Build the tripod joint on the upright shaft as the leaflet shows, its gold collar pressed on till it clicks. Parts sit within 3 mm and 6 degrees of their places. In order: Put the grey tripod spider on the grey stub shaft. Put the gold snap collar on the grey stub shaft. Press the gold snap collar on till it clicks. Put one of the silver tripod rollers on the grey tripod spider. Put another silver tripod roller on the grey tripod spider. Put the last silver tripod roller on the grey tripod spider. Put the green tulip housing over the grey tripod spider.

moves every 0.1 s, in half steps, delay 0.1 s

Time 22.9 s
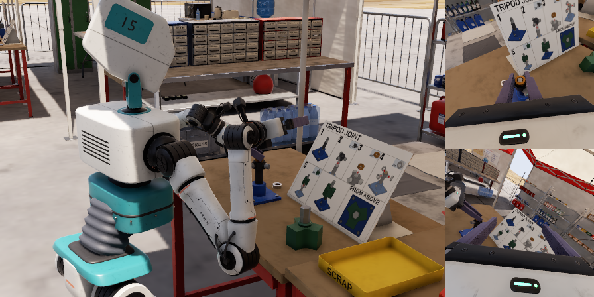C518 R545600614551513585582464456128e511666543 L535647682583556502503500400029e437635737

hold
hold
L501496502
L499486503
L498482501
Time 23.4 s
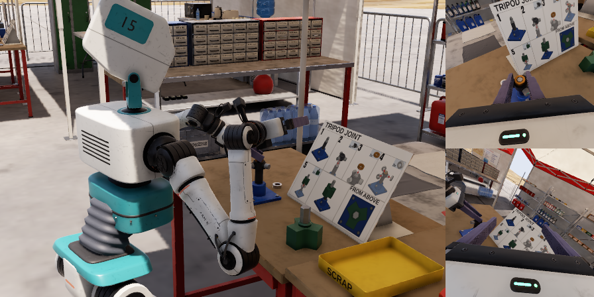C518 R545600614551513585582464456128e511666543 L534647682583556502503500400035e437635737

L498488501
L500496500
hold
L500500500500500500485
hold
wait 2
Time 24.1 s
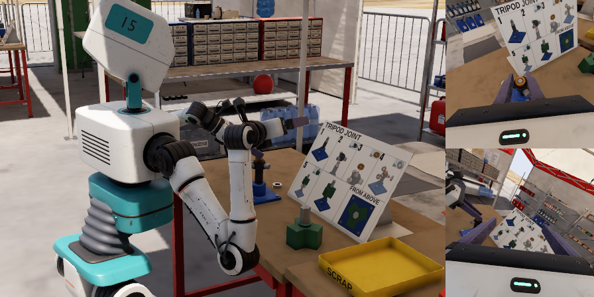C518 R545600614551513585582464456128e511665543 L534645682583556502503500400035e437634737

hold
hold
L500504500
L500514500
L500524500
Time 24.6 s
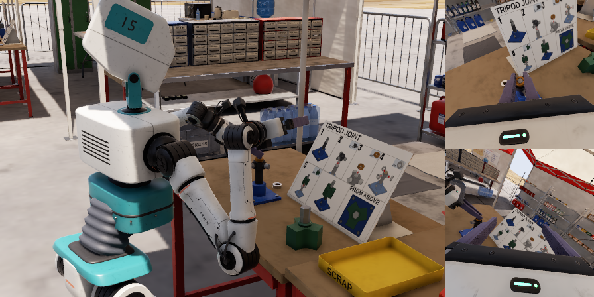C518 R545600614551513585582464456128e511665543 L534646682583556502502500400020e437635737

L500530500
L498538501
L498538501
L498532501
L499520503
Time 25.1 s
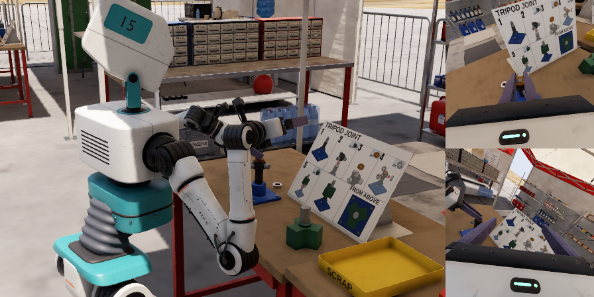C518 R545600613551512585582464455128e511666544 L534646682585553502502500400020e436636738

L499506503
L500500500
L502496499
hold
L500496500
